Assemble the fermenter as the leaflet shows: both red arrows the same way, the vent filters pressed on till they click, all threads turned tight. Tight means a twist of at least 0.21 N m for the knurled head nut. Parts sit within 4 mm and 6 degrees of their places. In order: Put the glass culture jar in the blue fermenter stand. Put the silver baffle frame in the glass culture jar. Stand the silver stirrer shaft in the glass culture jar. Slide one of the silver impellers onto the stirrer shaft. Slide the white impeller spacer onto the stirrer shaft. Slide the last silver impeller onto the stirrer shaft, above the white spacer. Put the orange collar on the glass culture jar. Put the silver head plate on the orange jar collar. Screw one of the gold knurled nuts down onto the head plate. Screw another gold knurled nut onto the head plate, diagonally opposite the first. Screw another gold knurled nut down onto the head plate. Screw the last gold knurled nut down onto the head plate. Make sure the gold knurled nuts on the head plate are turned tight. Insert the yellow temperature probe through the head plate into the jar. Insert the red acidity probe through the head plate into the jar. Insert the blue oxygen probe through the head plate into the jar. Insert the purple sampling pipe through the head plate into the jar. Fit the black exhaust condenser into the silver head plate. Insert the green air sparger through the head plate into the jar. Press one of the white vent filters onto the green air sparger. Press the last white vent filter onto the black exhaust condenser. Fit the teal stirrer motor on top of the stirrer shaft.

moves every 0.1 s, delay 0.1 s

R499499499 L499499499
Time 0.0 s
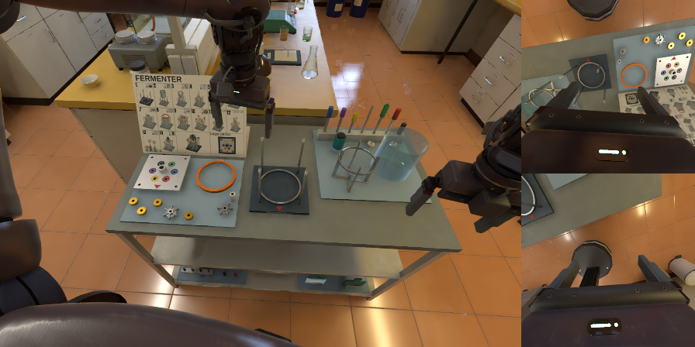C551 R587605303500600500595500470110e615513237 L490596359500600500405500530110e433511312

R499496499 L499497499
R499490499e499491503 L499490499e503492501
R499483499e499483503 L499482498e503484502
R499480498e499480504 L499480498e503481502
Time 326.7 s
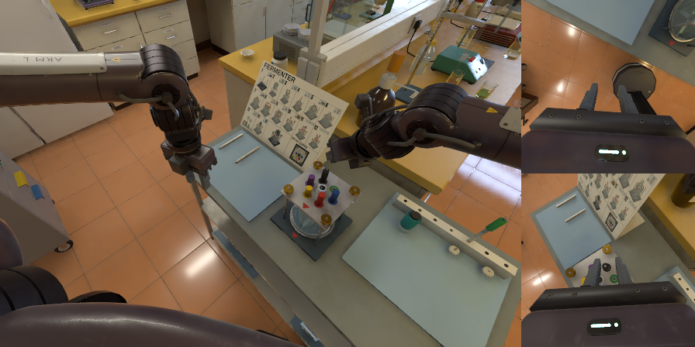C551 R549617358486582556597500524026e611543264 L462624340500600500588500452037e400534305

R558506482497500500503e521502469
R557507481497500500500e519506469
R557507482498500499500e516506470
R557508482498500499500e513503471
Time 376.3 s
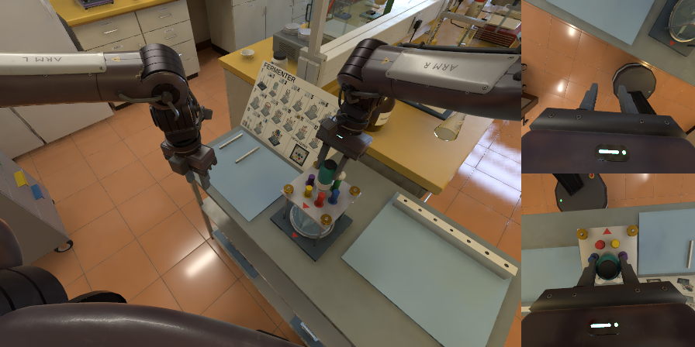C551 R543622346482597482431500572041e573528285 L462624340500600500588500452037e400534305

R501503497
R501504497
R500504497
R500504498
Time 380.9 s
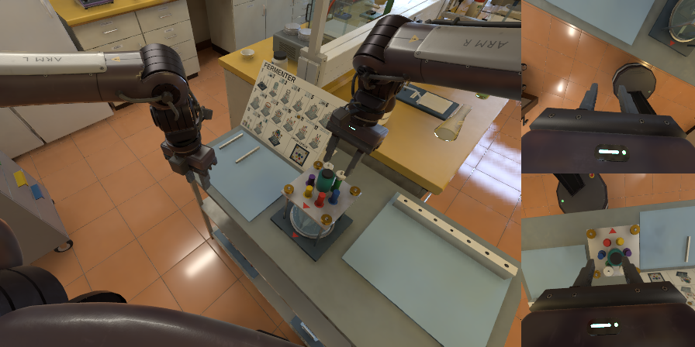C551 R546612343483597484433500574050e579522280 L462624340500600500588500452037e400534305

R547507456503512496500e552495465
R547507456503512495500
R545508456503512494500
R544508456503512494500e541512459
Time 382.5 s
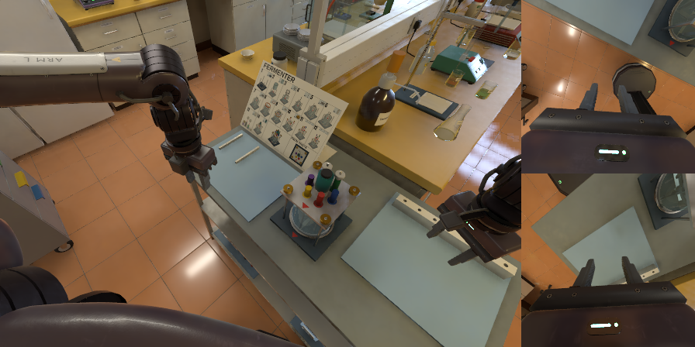C551 R595624297500600500472500596050e624529234 L462624341500600500588500452037e399534306

R500499500
hold
hold
hold
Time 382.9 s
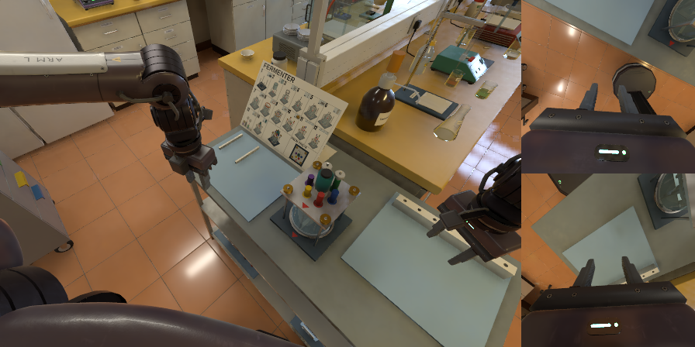C551 R595624297500600500472500596050e624529234 L462624341500600500588500452037e399534306

hold
hold
hold
hold
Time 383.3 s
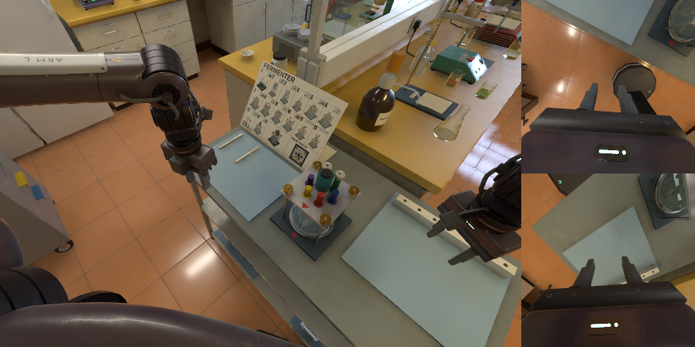C551 R595624297500600500472500596050e624529234 L462624341500600500588500452037e399534306

hold
hold
hold
hold
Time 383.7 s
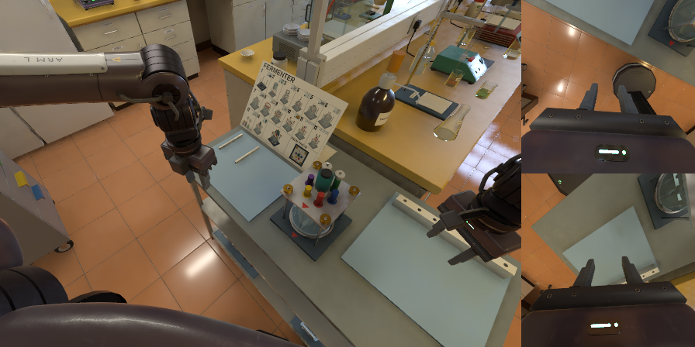C551 R595624297500600500472500596050e624529234 L462624341500600500588500452037e399534306

done
